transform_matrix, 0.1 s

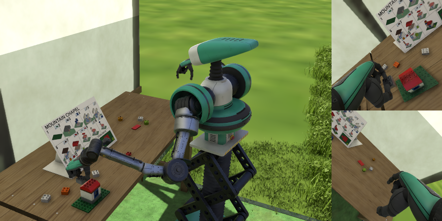R 440 -349 1093, 0 0 -100, 92 39 0, 49, tips 15 3 124, 15 91 125, 7 44 74, -10 40 66, -22 39 59. L 290 633 932, 0 -2 -100, -98 -18 0, 8, tips 16 -31 107, 18 -62 108, 6 -45 63, -10 -43 56, -22 -42 51. Base. Camera -656 1312 1798, 54 -72 -43, -79 -61 3
right matrix: -0.393 0.920 0.002 0.440 0.920 0.393 0.002 -0.349 0.001 0.003 -1.000 1.093; gripper: 0.049; thumb: 0.015 0.003 0.124; index: 0.015 0.091 0.125; middle: 0.007 0.044 0.074; ring: -0.010 0.040 0.066; little: -0.022 0.039 0.059
left matrix: 0.177 -0.984 -0.001 0.290 -0.984 -0.177 -0.020 0.633 0.020 0.005 -1.000 0.932; gripper: 0.008; thumb: 0.016 -0.031 0.107; index: 0.018 -0.062 0.108; middle: 0.006 -0.045 0.063; ring: -0.010 -0.043 0.056; little: -0.022 -0.042 0.051
base: 0.000 0.000 0.000

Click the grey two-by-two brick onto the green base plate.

right matrix: -0.393 0.920 0.002 0.440 0.920 0.393 0.003 -0.349 0.002 0.003 -1.000 1.093; thumb: 0.015 0.004 0.125; little: -0.021 0.038 0.059
left matrix: 0.167 -0.986 0.011 0.292 -0.984 -0.168 -0.067 0.633 0.068 0.000 -0.998 0.880; gripper: 0.000; thumb: 0.017 -0.038 0.103; index: 0.020 -0.053 0.103; middle: 0.006 -0.045 0.062; little: -0.021 -0.041 0.051
